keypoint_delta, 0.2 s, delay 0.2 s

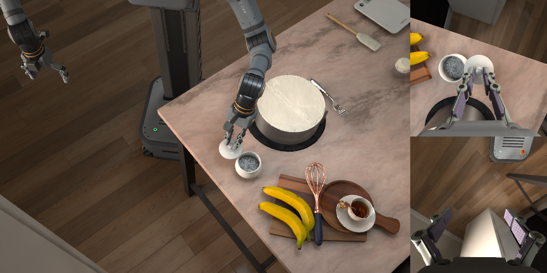R -543 1092 813, 0 100 0, 99 0 -14, 106. L 77 1127 583, -20 94 -29, -83 -1 55, 19. Camera 1245, -1 88 47, 100 1 0

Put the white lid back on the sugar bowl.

R500500500495500501504500500 L508499495517499488486499508
